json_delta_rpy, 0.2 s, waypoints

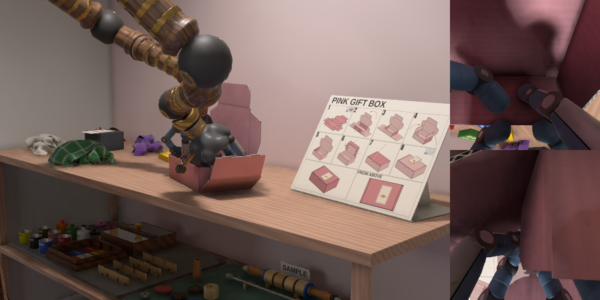R 651 -114 43, 67 -9 -73, 59 67 45, 2, tips 0 -9 177, 11 3 177, 1 12 179, -10 0 177. L 623 123 47, 5 41 -91, -78 -55 -29, 15, tips 0 1 179, 34 0 132, 4 -33 137, -27 0 137. Base. Camera -322 -1514 373, 55 82 -15, 83 -55 0

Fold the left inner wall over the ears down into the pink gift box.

{"right": {"position": {"x": 2.3, "y": -5.1, "z": -3.2}, "rotation": {"roll": -0.5, "pitch": 0.1, "yaw": -0.4}, "grip": 0.00, "thumb": {"thumb_x": 0.0, "thumb_y": 17.0, "thumb_z": -11.9}, "index": {"index_x": -24.9, "index_y": -3.9, "index_z": -17.5}, "middle": {"middle_x": -0.8, "middle_y": -30.6, "middle_z": -20.8}, "ring": {"ring_x": 26.5, "ring_y": 0.3, "ring_z": -18.7}}, "left": {"position": {"x": -0.8, "y": 4.2, "z": -8.7}, "rotation": {"roll": 0.3, "pitch": 0.2, "yaw": 0.0}, "grip": 0.00, "thumb": {"thumb_x": 0.0, "thumb_y": -9.9, "thumb_z": -5.9}, "index": {"index_x": 0.1, "index_y": 0.0, "index_z": -0.1}, "middle": {"middle_x": 0.4, "middle_y": -0.8, "middle_z": -0.8}, "ring": {"ring_x": 0.4, "ring_y": 1.1, "ring_z": -1.1}}}
